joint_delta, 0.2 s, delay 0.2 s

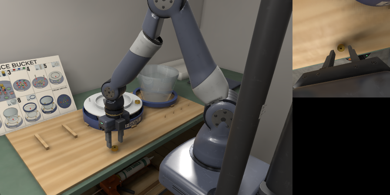R joints -29 38 108 0 35 27, 381 176 52, 0 0 -100, 2 -100 0, 44. Torso joints 549. Base. Camera -206 607 583, 64 -64 -42, -69 -72 4

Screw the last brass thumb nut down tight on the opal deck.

R498537500500463507500 B500500500
